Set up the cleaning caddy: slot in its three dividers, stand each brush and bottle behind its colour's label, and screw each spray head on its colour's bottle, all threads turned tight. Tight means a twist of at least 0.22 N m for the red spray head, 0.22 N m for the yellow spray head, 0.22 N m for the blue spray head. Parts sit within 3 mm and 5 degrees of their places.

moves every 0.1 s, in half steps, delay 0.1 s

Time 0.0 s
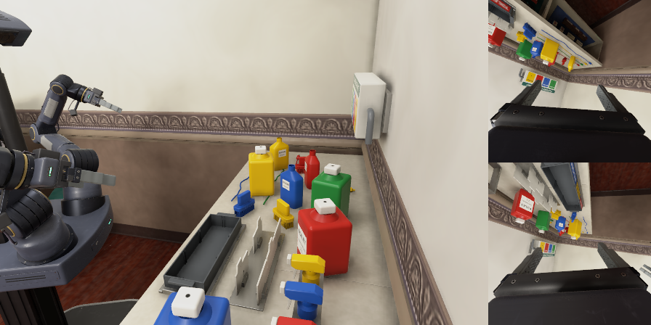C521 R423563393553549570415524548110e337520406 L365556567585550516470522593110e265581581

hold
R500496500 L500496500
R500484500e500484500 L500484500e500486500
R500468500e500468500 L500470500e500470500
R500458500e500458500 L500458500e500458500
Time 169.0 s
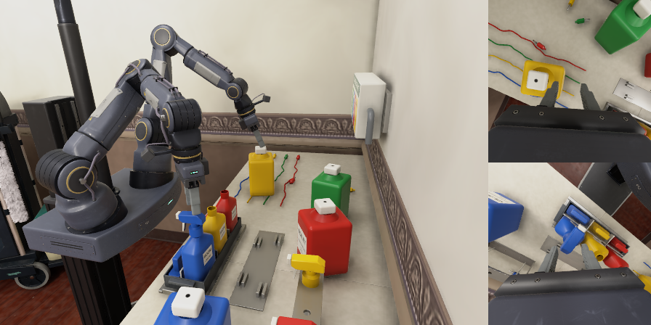C521 R468592412500600500450500587046e425516476 L515588530537593503509500400043e430490543

R497498499500388500500
R497498499500386500500
R497496499500386500500e472452448
R497496499502388499500
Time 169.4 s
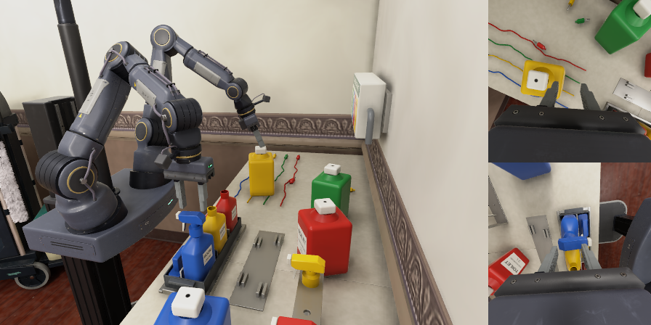C521 R468591412500600500402500520046e418504466 L515588530537593503509500400043e430490543

R497498499502388499500e474460441
R497500497499388498500
R497498499499390498500
R497498499500388500500
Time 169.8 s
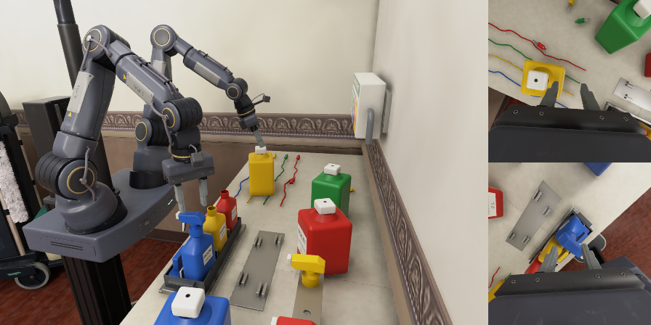C521 R468591412500600501420500440046e412495453 L515588530537593503509500400043e430490543

R497498499500388500500e483478436
R497498499500386500500
R497498499500386500500
R497500499500386500500e489488440
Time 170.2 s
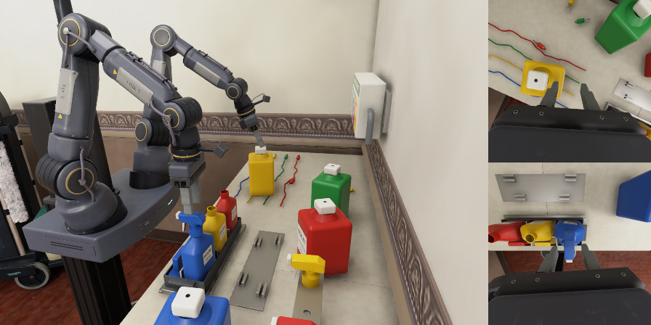C521 R468591412500600501492501400046e408490439 L515588529537593503509500400043e430490543

R497500499500386500500
R497500499500386500500
R497500499500388500500e493498453
R497500499500388500500
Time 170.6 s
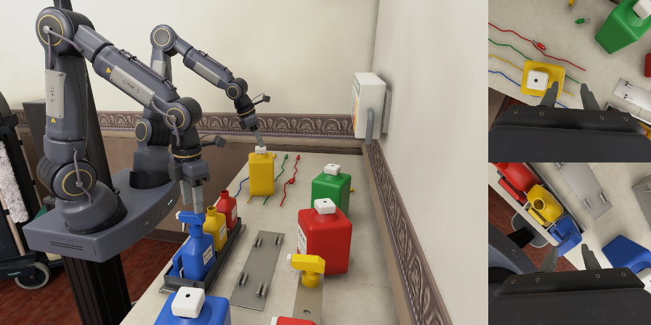C521 R468591412499600500570501429046e405488425 L515588529537593503509500400043e430490543

R498500501500386500500
R497500499502390499500e496500467
R497502499500390500500
R498502501500386500500
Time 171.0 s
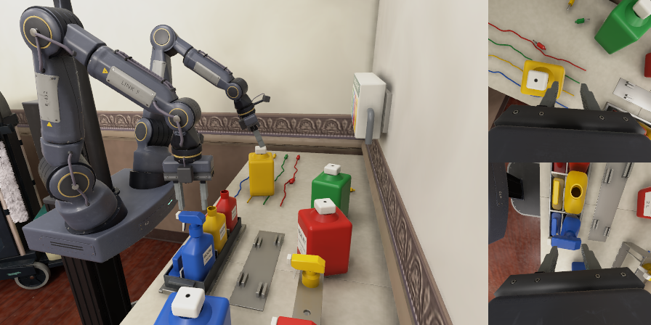C521 R468591412499600500600501505046e404488417 L515588529537593503509500400043e430490543

R498502501500386500500
R497500499502392499500e496504478
R497502499502404499500
R498508501500422500500
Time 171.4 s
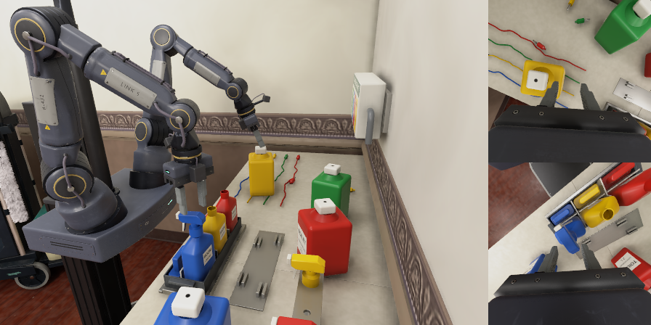C521 R468592412499600499570501571046e404488411 L515588529537593503509500400043e430490543

R498522501500454500500
R498532501500480500500
R497534499
R497526499499498498460
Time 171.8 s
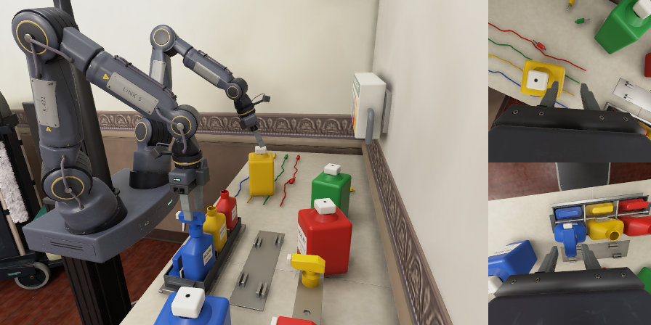C521 R468595412500600500529500596046e406489410 L515588529537593503509500400043e430490543

R498512501499500498460
R496502501500500500460
hold
R497498499500500500461
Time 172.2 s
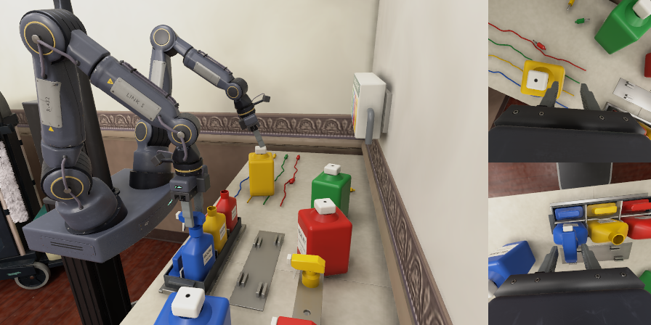C521 R468600412500600499528501596040e408490410 L515588529537593503509500400043e430490543

hold
hold
hold
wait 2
R497500499500518500500
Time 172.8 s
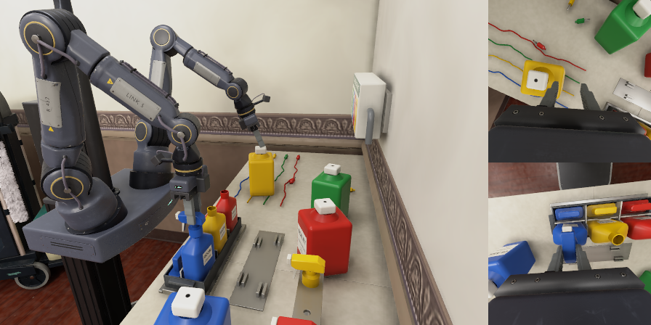C521 R468600412500600499528501596023e408490410 L515588529537593503509500400043e430490543

R497500499500538500500
R498500501500558500500e503496520
R498500501499574498500
R498500501499590498500
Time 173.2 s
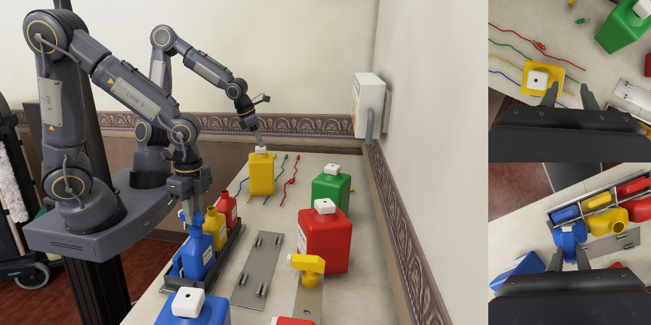C521 R468600412500600500557501582023e409490412 L515588529537593503509500400043e430490543

R499500498500602500500e506498534
R499500498500610500500
R497500499497608499500
R497500499497610499500e506500545
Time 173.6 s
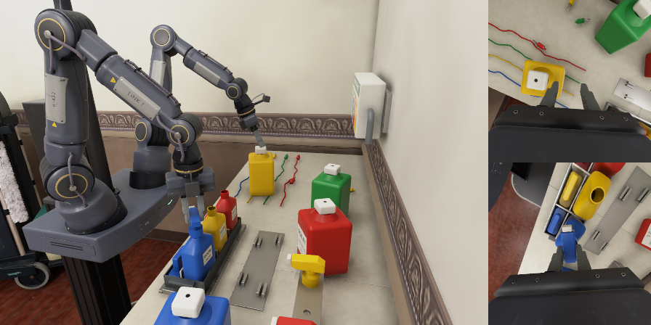C521 R468600412499600500598501519023e410489419 L515588529537593503509500400043e430490543

R497500499500610500500
R497500499500606500500e511504552
R498500501498608501500
R498500501498610501500
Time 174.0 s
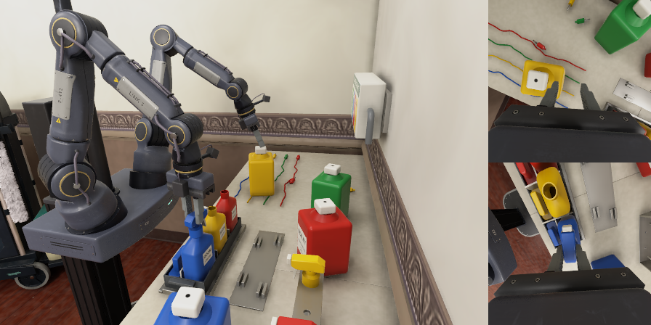C521 R467600412499600501581501442023e411490428 L515588529537593503509500400043e430490543

R497500499498610501500e513514559
R497500499500610500500
R497500499500610500500e517520564
R497500499498610501500
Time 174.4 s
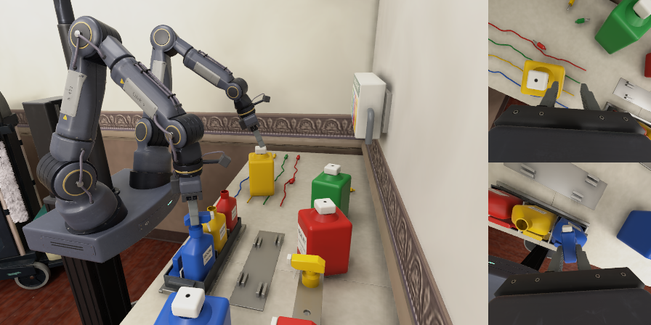C521 R468600412500600501513501401023e414492440 L515588529537593503509500400043e430490543

R497500499498610501500
R497500499498608501500e521532563
R497500499498604501500
R499500498500598500500
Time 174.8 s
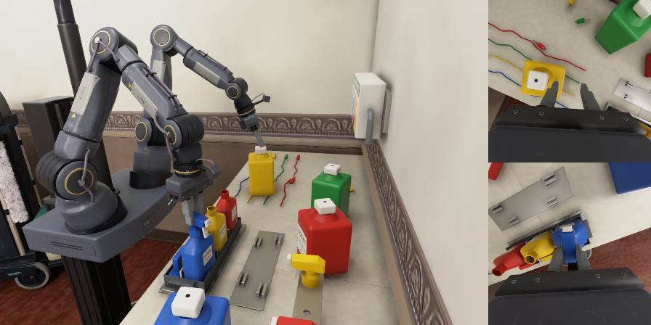C521 R468600412500600501437501423023e418498454 L515588529537593503509500400043e430490543

R499500498500586500500e519534546
R497500499498562501500
R497500499497540499500
R497498497499530498500
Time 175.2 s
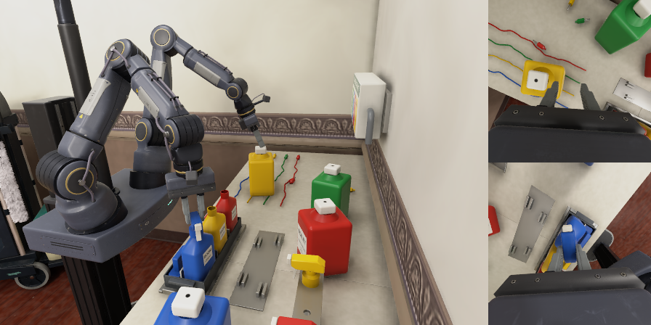C521 R468601412500600500405500469023e422505463 L515588530537593503509500400043e430490543

R497498497500528500500
R499500498500526500500
R497500499498524501500
R497498499497524499500
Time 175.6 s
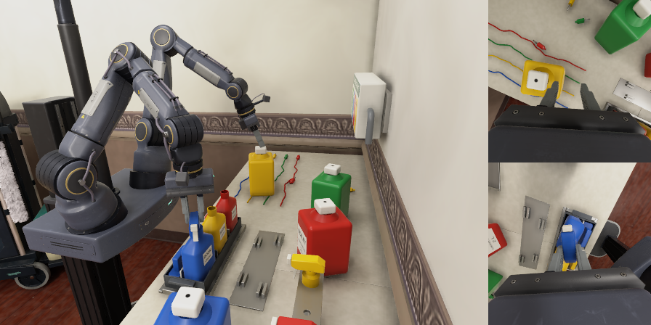C521 R468601412500600501401500489023e423507465 L515588530537593503509500400043e430490543

R497498499499526498500e508516516
R499498496500526500500
R499500498500526500500
R497500499500526500500
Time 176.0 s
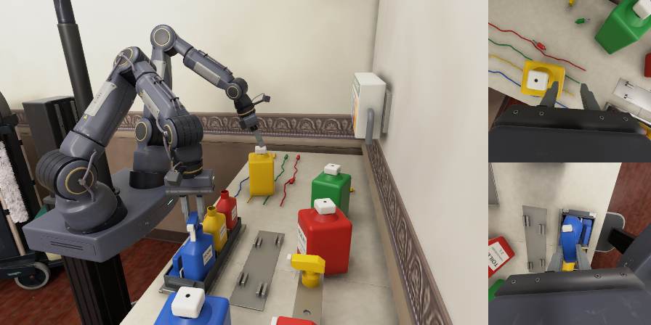C521 R468600412500600501400500507023e425509468 L515588530537593503509500400043e430490543

R497500499499526498500
R497500499499526498500
R497500499498524501500
R499500498500518500500
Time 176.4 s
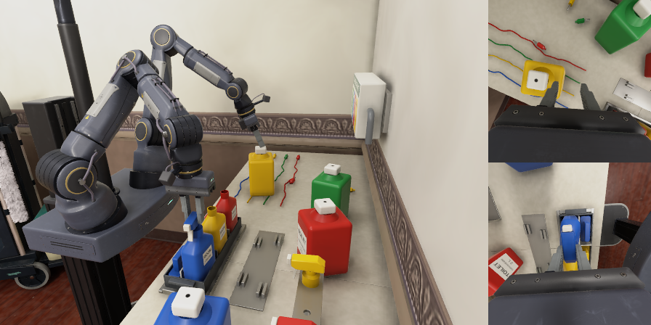C521 R468601412500600500403500526023e425511470 L515588530537593503509500400043e430490543

R499498496500514500500
R497498497499512498500
R497498499499510498500
R497500499500510500500
